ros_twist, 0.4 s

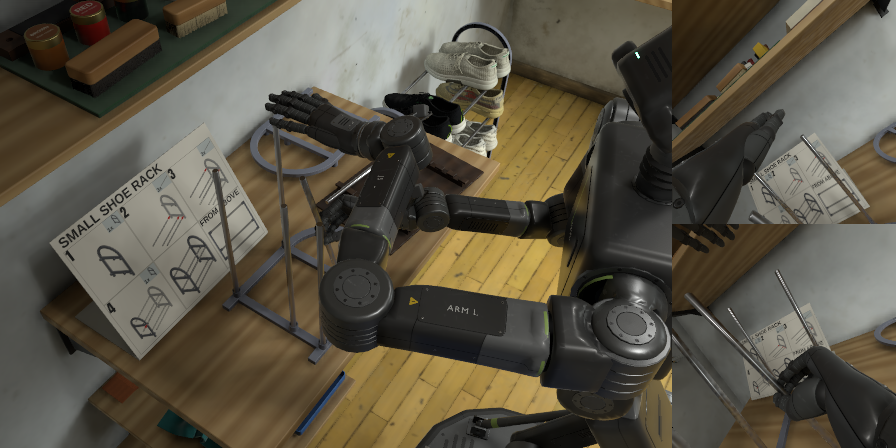R 505 -79 184, 49 82 -29, 87 -44 22, 4, tips 15 37 124, 21 57 126, 4 56 125, -12 53 121, -27 54 109. L 534 -107 390, 54 -16 -83, -79 23 -56, 30, tips 55 -104 75, 27 -144 96, 5 -154 102, -18 -145 98, -39 -120 88. Base. Camera 195 765 1170, 22 -65 -73, -95 -32 0

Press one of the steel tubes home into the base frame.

right_twist: {linear: {x: -0.017, y: -0.023, z: 0.003}, angular: {x: 0.16, y: -0.11, z: 0.00}}
right_gripper: {position: 0.000}
right_thumb: {thumb_x: 0.000, thumb_y: 0.000, thumb_z: 0.000}
right_index: {index_x: 0.000, index_y: 0.000, index_z: 0.000}
right_middle: {middle_x: 0.000, middle_y: 0.000, middle_z: 0.000}
right_ring: {ring_x: 0.000, ring_y: 0.000, ring_z: 0.000}
right_little: {little_x: 0.000, little_y: 0.000, little_z: 0.000}
left_twist: {linear: {x: -0.013, y: -0.043, z: -0.041}, angular: {x: 0.00, y: 0.00, z: 0.00}}
left_gripper: {position: 0.030}
left_thumb: {thumb_x: 0.000, thumb_y: 0.000, thumb_z: 0.000}
left_index: {index_x: 0.000, index_y: 0.000, index_z: 0.000}
left_middle: {middle_x: 0.000, middle_y: 0.000, middle_z: 0.000}
left_ring: {ring_x: 0.000, ring_y: 0.000, ring_z: 0.000}
left_little: {little_x: 0.000, little_y: 0.000, little_z: 0.000}
cmd_vel: {linear: {x: 0.000, y: 0.000}, angular: {z: 0.000}}
